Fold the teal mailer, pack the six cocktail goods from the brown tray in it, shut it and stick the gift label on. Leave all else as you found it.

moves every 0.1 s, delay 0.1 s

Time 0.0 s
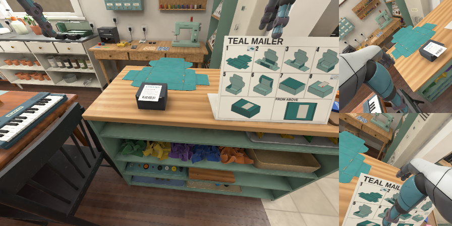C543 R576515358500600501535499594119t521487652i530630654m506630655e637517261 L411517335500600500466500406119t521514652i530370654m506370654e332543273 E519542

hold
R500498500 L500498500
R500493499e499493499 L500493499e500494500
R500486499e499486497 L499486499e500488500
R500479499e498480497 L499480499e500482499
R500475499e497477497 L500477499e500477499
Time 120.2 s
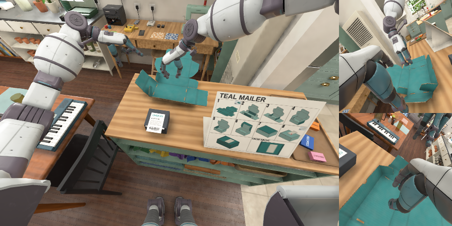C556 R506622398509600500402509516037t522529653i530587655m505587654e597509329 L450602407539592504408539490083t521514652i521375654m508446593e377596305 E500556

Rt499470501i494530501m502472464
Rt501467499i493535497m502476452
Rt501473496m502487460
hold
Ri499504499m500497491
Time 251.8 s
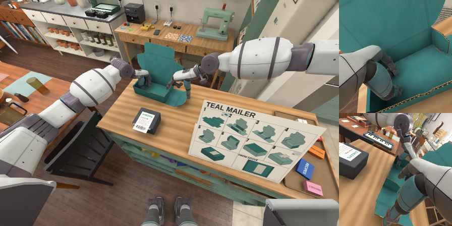C556 R513635378486599496411489544085t521487652i521629653m509554593e632542313 L463658411511599495459500409032t522469653i530419654m506415652e376604299 E500556

R534506499502499495500 Lt500499500i500497501
R543507497503499494500e523494478
R544506497503498495500e523494477 L499527498t500496500i500501500
R543507497503498495500e522496477 Lt500495500m499499502
R542508497503498494500
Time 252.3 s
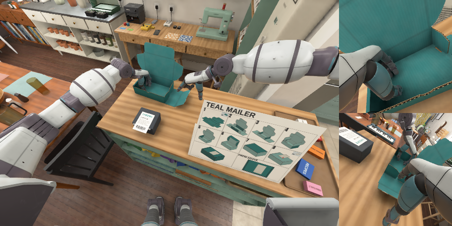C556 R533637376494600502409494541085t521486652i521629653m509554593e641541304 L463658411511599495459500409033t522470652i530416654m506416652e376604299 E500556

R538509498503498494500 Lt500496500
R532510500502498494500
R522516500
R513520502500499498500e502504497 Li500499500
R505524503 Lt500497500
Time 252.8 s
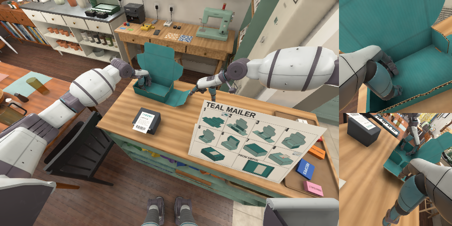C556 R550642373502600506408499538085t521486652i521629653m509554593e649541294 L463658411511599495459500409033t521469652i530417654m506415652e376604299 E500556

R500525504
R496526505
R493523507 Lt500496500i500501500
R489519508 Lt500495500
R483514510e487503516 Lm500500502
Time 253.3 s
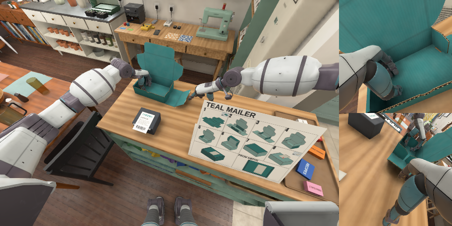C556 R549653374502600506407500538085t521486652i521629653m509554593e647546296 L463658411511599495459500409033t521469653i530416654m506416652e376604299 E500556

R479509512500500501500e485501517
R477506513 Lt500496500m500499502
R477503512501500502500 Lt500498500i500499500
R479503511 Li500498500
R483501511501501503500 Lt500499500
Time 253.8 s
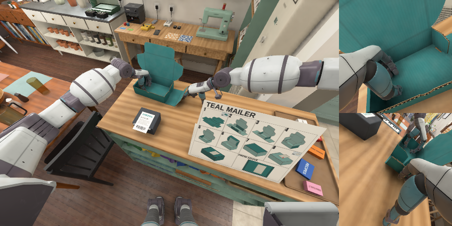C556 R539656379500600507407498538085t521486652i521629653m509554593e640548305 L463658411511599495459500409033t522469653i530417654m506416652e376604299 E500556

R485499510502500505500t500503501i500499500
R484497510503500507500i500501500 Lt500496500i500501500
R482496511503500508500t500506501i499502499 Lt500493500i500503500m500500502
R479495512503500508500t500505501i499504499e497509502 Lt501491499i500505499
R477495513502500507500t500511503i499501500m500500497 Li500503499
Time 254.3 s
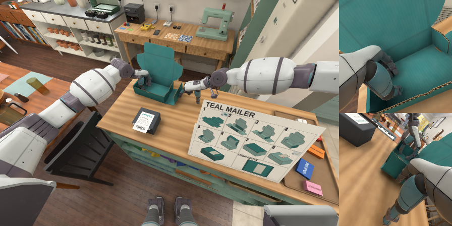C556 R531653382490599512408486537070t521491653i522608657m509554593e638552306 L462658411511599495459500409032t521469653i530417654m506416652e376604300 E500556

R474494514502501506500t500522503i500494500m500499496 Lt500494499i499500500
R473495514501501505500t500525502i500495499m500499496 Lt500496500i500498501m500500502
R473495515501500504500t499512498i498511496m500500502 Lt500498500i500497501m500499502
R474493514501500503500t500504497i497522497 Li500497500
R478489511501500503500t500495497i496535498 Lt500499500i500498500
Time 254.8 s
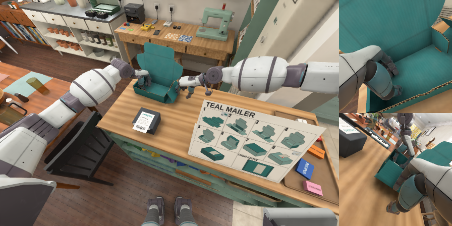C556 R520648388481597515410476537030t521515655i524577653m509554591e635556308 L463658411511599495459500409032t521469653i530417654m506415652e376604300 E500556

R480486510501500503500t501501499i496535501e494495507 Li500498500
R477493512501500504500t500501500i496532500e490499510
R473496516501500504500t500505500i499503501e486502513 Lt500496500i500502500m500500502
R472499516501500504500t500506500i501492502 Lt500493499i500504499m500501501
R473503515502500504500t500507500i501484502 Lt500490499i500505499
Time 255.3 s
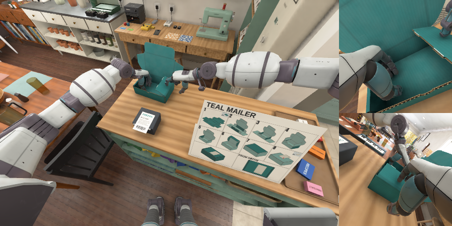C556 R508640392474595517412469536046t521516653i520611653m509554593e631555312 L463658411511599495459500409033t522469652i530416654m506416652e376604299 E500556

R477509513i501485501 Lt500491499
R480513511500500500500i501487500 Lt500492499i500501500
R487516509498500496500t500502500i501495500 Lt500493499
R493517506496500491500t500503500i500496500 Lt500495500i500498501m499501502
R498515505496501489500t500503500i500496500e476464521 Lt500496500i500498501m499500502
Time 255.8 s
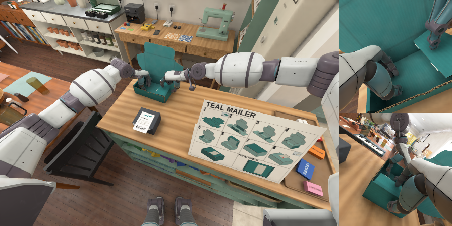C556 R498645396474595517412470536030t521523653i522592654m509554593e622559319 L463658410511599495459500409031t522469652i530419653m506415652e376604299 E500556

R500514503496501489500t500504500i500501500e478467518 Lt500497500i500497501
R501511503497500493500t500504500e486481511 Lt500498500m500499502
R501507503t500502500i500497500e494493505 Lt500499500i500498500
R501504504499500499500t501504499i501493499m500500498e498498501 Li500498500
Ri501492499m500500497e499500500 Lt500500501
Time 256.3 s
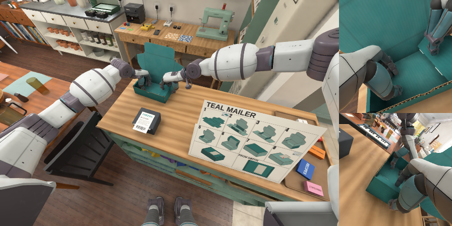C556 R499648396486598513409482537026t521527653i522592655m509554593e614547326 L463658411511599495459500409033t522469652i530416654m506416652e376604299 E500556

Rt500504499i501492499 Lt500497500i500501500
Rt500502500m500500498 Lt500494500i500503500m500500502
Lt500493499i500503499
Rt500501500i501494500
R500504503499500499500t500502500m500500498 Lt500496500i500499500m499499502
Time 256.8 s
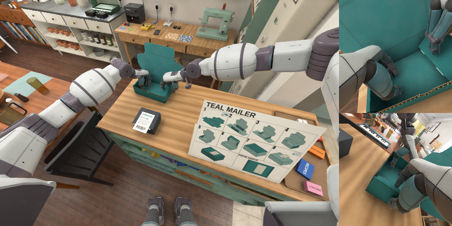C556 R499648396486598513409482537020t522531653i522589654m509554589e614547326 L463658411511599495459500409032t522469652i530418654m507416652e376604299 E500556

R500503502497501497500
R501503502495502496500t500502500i501493499m500500498
R501503502495502496500t500502500i501492499
R502503502495502495500t500502500 Lt500497500
R502503502495502495500 Li500499500
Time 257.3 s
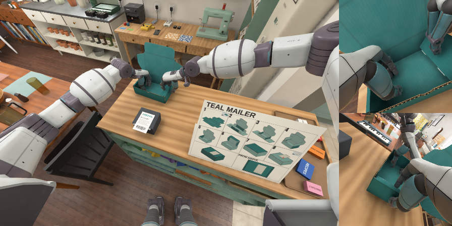C556 R500648396491599508409489540017t522534653i522587655m509554587e612544328 L463658411511599495459500409033t522469652i530417654m506416652e376604299 E500556

R501502502496502496500 Lt500498500
hold
Lt500497500
Rt500502500i501492499 Lt500495500i500501500
Lt500493500i500502500m500500502
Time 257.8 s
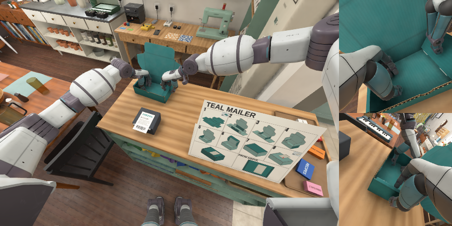C556 R500648395496600504410494543015t522535653i523586655m509554587e609541329 L463658411511599495459500409033t522470652i530416654m506416652e376604299 E500556

hold
Lt500494500
Lt500496500i500499500m500499502
Lt500498500i500498500
Lt500499500
Li500498500
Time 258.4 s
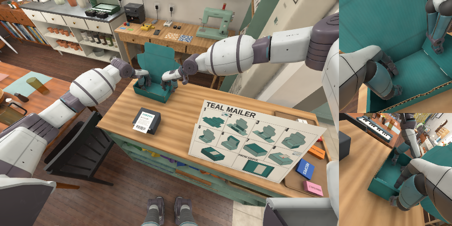C556 R500648395496600504410494543013t522537652i523585655m509554587e609541329 L463658411511599495459500409032t522469653i530417654m506416652e376604299 E500556

Lt499500500m499498502
R501506503
R501509503 Lt500498500
R500511503 Lt500495500i500503500m500499502
R500512503 Lt500491499i500505499m500500501
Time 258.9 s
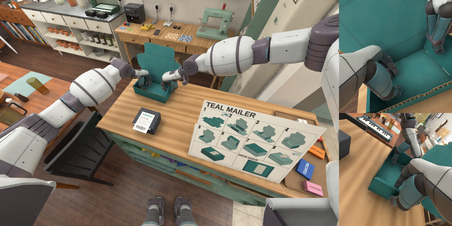C556 R500649395496600504410494543011t522537652i523582655m509554587e609541330 L463658411511599495459500409034t522470652i530415654m506416652e376604299 E500556

R500512502 Lm500501501
R500512502t499502499i500495499 Lt500493499i500502499m500500501
R500512503t500503499i501494499m500500499 Lt500495500i500499501
R500513503t500504499i501494499 Li500498501m500500502
R501515503t500504500i501494499m500500499 Lt500496500
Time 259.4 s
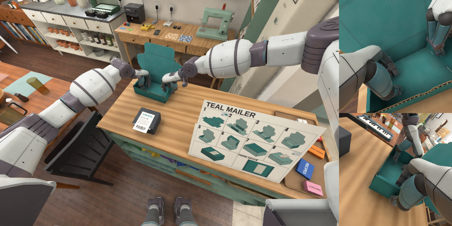C556 R500652396495600505410494543008t522539652i523579654m509554584e608544330 L463658411511599495459500409031t522468652i530419654m506415652e376604300 E500556

R501517502t500505499i501493498 Lt500498500i500498500
R502517502498500499500t500506499i501492498 Lt500499500i500498500m499500502
Rt500508498i501491498m500500501 Li500498500
Rt500509498i501491498m499500500
Rt501510498i502490498 Lt500498500m500500502
R500504505499500500500t501510497i502489497 Lt500495500i500502500m500501502
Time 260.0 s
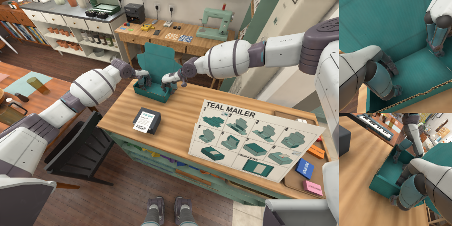C556 R500653396496600505410494543007t522539652i524577654m509556581e608545331 L463658411512599495459501409033t522469652i530416654m506415652e376604300 E500556

R502503503t501511497i502488497m500499501 Lt500493499i500503499
R505503500498499500500t501512497i502487497m501499501 Li500504499
R506503499t501512497i502486496m501500502 Li500502500
Rt501511497i502483495 L499526499t500493499
Ri503480494m500500501 Lt500494500
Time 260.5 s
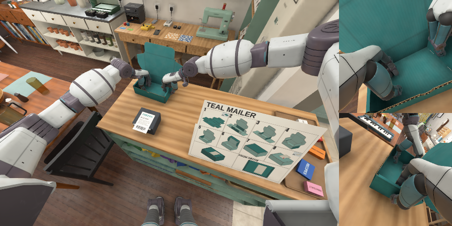C556 R501652395496600503409495542004t522543652i523580655m509555583e610545329 L463658410511599495459500409031t522469652i530419654m506416652e376604299 E500556

Rt501510496i503479493 Lt500495500i500498500
Rt501511496i504478493 Lt500497500m500499502
Rt501512496i504477492 L499526498t500498500i500497500
Rt501513496i504476492
Rm500500499 Lt499499500i500498500m499498502
Rt501514495i504475491 L499527498t500497500i500499500
Rt502515495i505474491 Lt500495500i500501500m499499502
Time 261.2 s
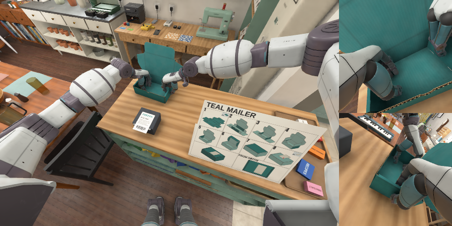C556 R501652395496600504409495542004t522543651i523580655m509555583e610545329 L463658411512599495459500409033t522470652i530416654m507416652e376604299 E500556

Rt502516494i505473490 Lt500492500i500504500m500500502
Rt502517494i505472490m500500499 Lt500490498i500505499
R502507501i504471489 Lt500491499i500503500
R502510501t501518493i504470488 Lt500494499i500499500m499499501
R502513501t501519493i504470488m500500499 Lt500496500i500497501m499499502
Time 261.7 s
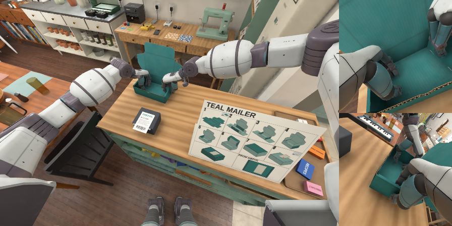C556 R501652395495600504410494542003t522544651i524580655m509555581e610545329 L463658411511599495459500409031t522469653i530420653m507416652e376604299 E500556

R503515501t502520492i505469488 Lt500497500i500497500m499499502
R503518501 Lt500499500i500497500m500499502
R503520501t503524490m500501499 L499528499
R503522501
R503523501t503526490i506469487m500500499 Lt500496500i500501500m500500502
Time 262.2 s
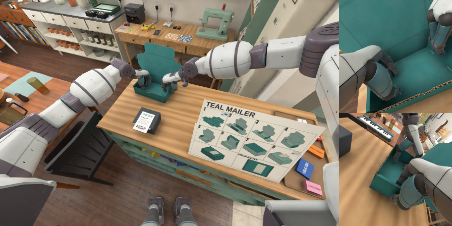C556 R501652396495600504410494542004t522543651i523579654m509555580e610547330 L463658412512599495459501409033t522469652i530416654m506415652e376604300 E500556

R503524501 Lt500493500i500504500m500501502
Lt501488499i500507499m500503501
Lt501489499i500505499
R503523501 Lt500493499i500501500m500502501
Lt500496499i500497500
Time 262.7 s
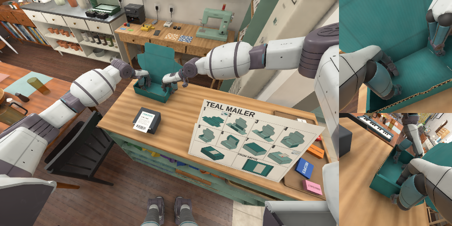C556 R500653396495600504410493542004t522543651i523578654m509556579e609547330 L463658412511599496459501409029t522467652i530421653m506414652e376605301 E500556

L500527501t500498500i500496501m500501502
L500526501t500500501i500496501
Lt500500501i500497501m500500502
R500505506499500500500 Lt500501501i500497500
R501505504498500499500 Lm500499502
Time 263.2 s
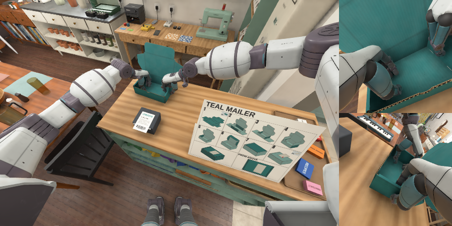C556 R500652396495600504410494542004t522543651i523578654m509556579e609547330 L463658411511599496459501409031t522467652i530417654m506415652e376604300 E500556

R502507502498500498500 Lt500502501
R503507500499500499500 L499526499
R504506500500500502500 Lt500499500
R504506500501500505500 L499525498i500501500m499498502
R505505500502500506500 L499526498t499498500
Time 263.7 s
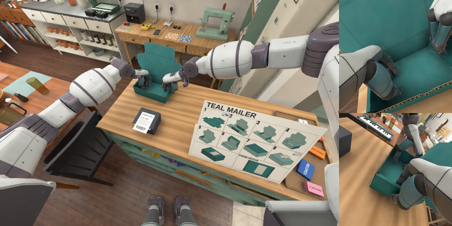C556 R501652394495600504410494543002t522544651i524577653m509556579e611546328 L463658410511599495459500409033t522469653i530415654m507417652e376604299 E500556

R505505500502500506500 L499527498t500496500i500502500
R505504500501500506500t503526490i506469488 Lt500495500i500502500m499499502
R505504499501500506500 L498528498
R505504500502500506500 Lt500496500m500498502
R505504500501500505500t503526489i506468486 Lt499498500i500499500
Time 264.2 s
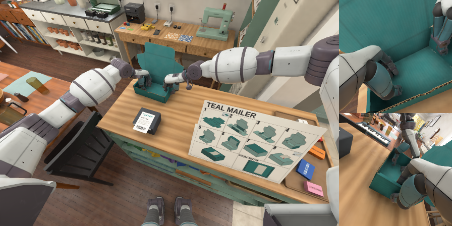C556 R502652394486599508411484542001t522546651i523577654m509557579e617552324 L463658410512599495458500409031t522469653i530417654m506417652e376604299 E500556

Re507506494 L499528498i500498500
Lt499499500m499497502
R503504501 Lt499500500
Lt499499500
Lt499497500i500501500
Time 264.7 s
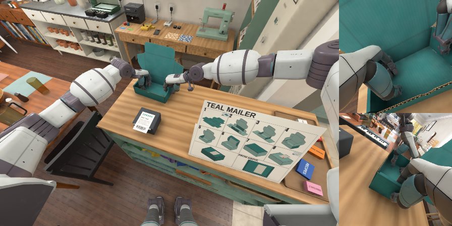C556 R502652395482598510411480541000t523546651i525577655m509557579e618553323 L463658411512599495459500409033t522469652i530415654m506417652e377604299 E500556

L499528498t500493500i500503500m500498502
Lt500491499i500505499m500499502
Li500503499
R503503500 Lt499494500
R504502500499500502500 Lt499496500i500498501m499498502
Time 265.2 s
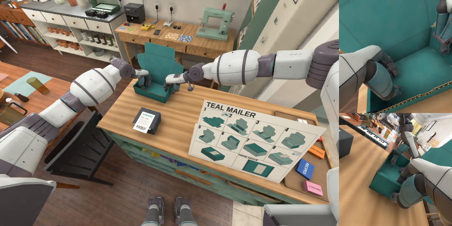C556 R502652395482598510411480541000t523546651i525577655m509557579e618553323 L463658411511599495459500409030t523469652i530420653m506417652e377604300 E500556

R504501500499500503500 Lt499497500i500497501
R505500500500500503500 Lt499498500i500497501
R505499500 Lt499499500i500498500m500497502
R505498500500500503500 L499527498i500498500
hold
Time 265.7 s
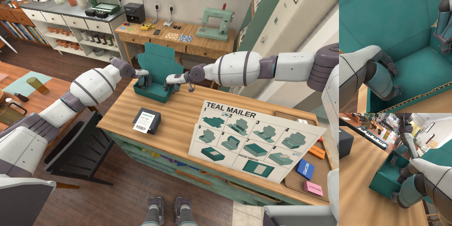C556 R502651394480597511411477541000t523548651i525577655m509557579e620555322 L463658411511599494459499409032t522469652i530417654m506417652e377604299 E500556

R504498500 Lt499496500i500501500m499497502
Lt499493499i500503499m499498502
Rt502524489i504471487m500500499 Lt499490499i500504499m499499502
hold
Lt500491499
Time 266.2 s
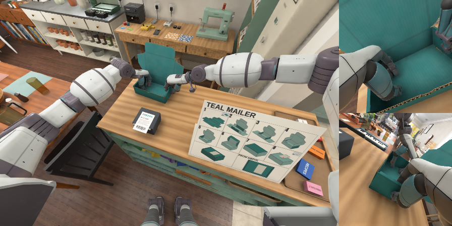C556 R503651394479597511412476541000t522550650i525573654m509556579e621556320 L463658411512599494459500409030t523469652i530419653m506417652e377604299 E500556

Ri505469486 Lt500492499m500499502
Lt499494500i500499501m500498502
Lt499496500i500497501
R501503502 Lt499497500i500497501
R501508502499500500500 Lt499498500i500497500m499497502
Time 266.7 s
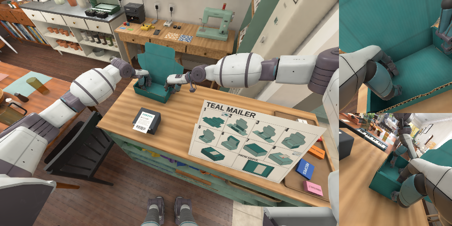C556 R503651394478597511412476541000t523551650i527573654m509556578e621556320 L463658411511599494459499409031t523469652i530418654m506417652e377604299 E500556

R500512502 Lt499499500
R500517502 Lt499500501
R500520502 Lt499499500
R500522502 L499528499t500495500i500502500m500499502
R500523502 Lt500494500i500503500
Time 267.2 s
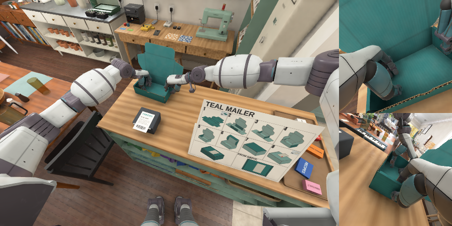C556 R502652396478597512412475541000t523551650i527573654m509557578e621559322 L463658412511599495459500409032t522468652i530416654m506416652e377604301 E500556

Lt500493500i500504500m500501502
R500523503 Lt500495500i500502500m500501502
Lt500497500i500499500m500500502
L499528501t500499500
R499522503 L499527501t500501500i500497500
L499526502m500500502
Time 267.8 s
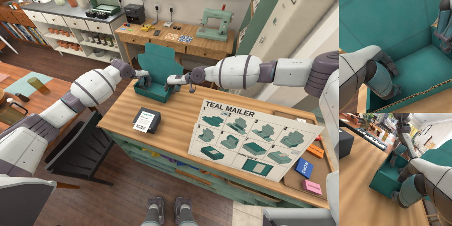C556 R503652396478597513412475541000t523551649i527574654m509557578e621559322 L463658412511599496459501409029t522466652i530418654m506415652e376605301 E500556

Lt499502501i500498500m500499502
L499526501t500499501i500500501m500500502
Lt500495500i500503500m500500502
R499505506499500500500t502519493i503472488 Lt500493499i500504499m500501501
R499509504t500508497i500488496 Lt500496500i500503499m500501502
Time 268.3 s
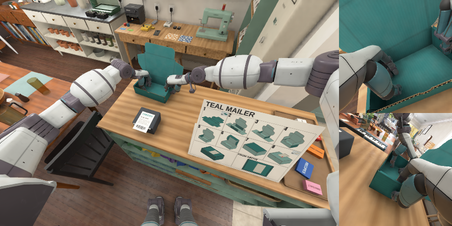C556 R503652395478597512412475541000t523551649i526574654m509557579e621559321 L463658411511599495459501409030t522467652i530417654m506415652e376605300 E500556

R500514503499500500500t501500500i502500500m500501500 Lt500498500i500499500m500500502
R501513502498500499500t501500500
R501510502t501499500i501500500 Lt499499500i500497500m500499502
R500499503t501499500i501500500 Lt499500500i500498500m500498502
R500486503t500497500i500501499m500499501e504488499
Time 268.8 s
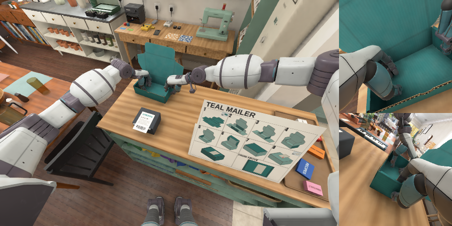C556 R503652394479597512412476541000t522550650i526577655m509558578e621558320 L463658411512599495459500409031t523468652i530417654m506417652e376604299 E500556

R500469503t500491501i500505499m500498504e506478499 L498527499t499497500i500501500m500498502
R500460502t499485502i498510499m500497508e507473497 Lt499492500i500503500m500499502
R509471496497500499500t499482503i497515500m500498509e511479493 L498527498t500489499i500505499m499499502
R521488491494501498500t499482502i496513500m500499509e517488488 L499528498
R532500489492502497500t500484502i497510500e522496483 L499529499t499493499i500501500
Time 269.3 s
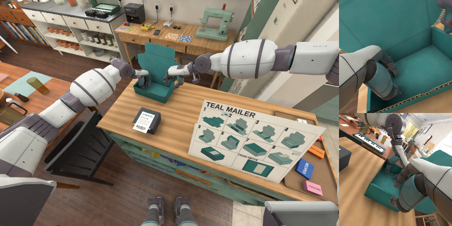C556 R506635392480597510412477542019t522533652i524590654m509555587e625547319 L463658411512599495459500409029t523468652i530420653m506417652e377604300 E500556

R536500491492502498500t500486501i498509500m499500504e523499481 L499530499t499496500i500497501m500499502
R541499495492500499500t500487500i499510500e525504478 Lt499498500i500496501m500498502
R546501498492499499500t500488500i500511500 Lt499499500i500496501
R547502504492499500500t500488500i500511500
R546502511492499501500t500488500i500511500 Lt499500500i500498500
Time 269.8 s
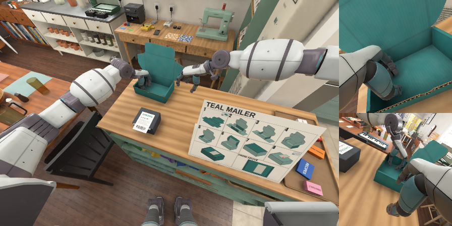C556 R528633386482598498412485546048t521512653i521606654m508555592e638546307 L463658411511599495459500409031t523468652i530417654m506417652e376604300 E500556

R539504521493498501500t500488500i500511500e505512493 L499529499t499500501
R529506531493498502500t500488500i500511500e494511505 Li500499500
R514508538493498502500t500489500e482513517 Lt499496500i500501500
R502511540494498502500t500490499i500510498e474515524 Lt500492500i500504500m500499502
R487512537496499501500t500491498i500508498 Lt500493499
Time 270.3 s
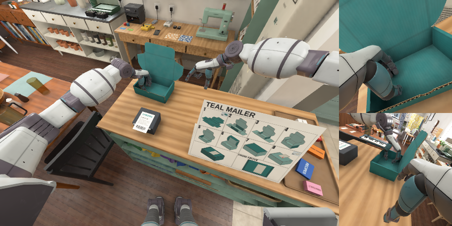C556 R543634397478597487411486544075t521493653i521622654m508555592e639553305 L463658411511599495459500409032t522469652i530416654m506417652e376604300 E500556

R475514532t500494499 Lt499494500i500502500
R477511521 Lt499496500i500499500m499498502
R488507510 Lt499498500i500497500
Lt499499500m499497502
L499528498i500498500
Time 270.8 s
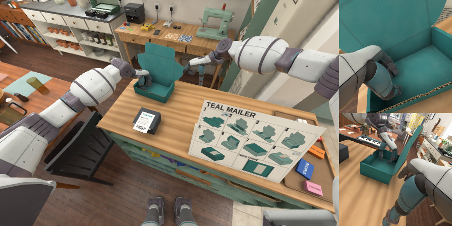C556 R536636407478596484411487544086t521486652i521629653m508555592e627558316 L463658411511599494459500409031t522469652i530417654m506417652e377604300 E500556

R500504504 Lt499500501
Lt499498500
R499505504 Lt500496500i500501500m500498502
R499506504
R499506504 Lt500495500i500502500
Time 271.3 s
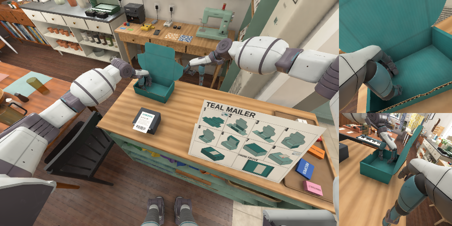C556 R536637407478596485411487544086t521486652i521629653m508555592e627558316 L463658411511599495459500409031t522468652i530416654m506417652e376604300 E500556

hold
Lt499496500
Lt499497500i500499500
Lt499499500i500498500
Lm500497502
hold
Lt499497500i500501500m500498502
Lt500493500i500503500m500499502
Lt500491499i500504499m500500502
hold
Lt500493500i500501500
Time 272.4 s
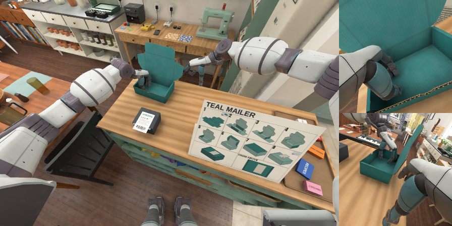C556 R536637407478596485411487544086t521486652i521629653m508555592e627559316 L463658411511599495459500409029t523468652i530420653m506417652e376604300 E500556

Lt499496500i500498501m500499502
Lt499497500i500497501
Lt499499500i500497500m500498502
Li500497500
Lt499500501
Lt499499501
Lt499496500i500502500m499498502
Lt499495500
Lt499496500
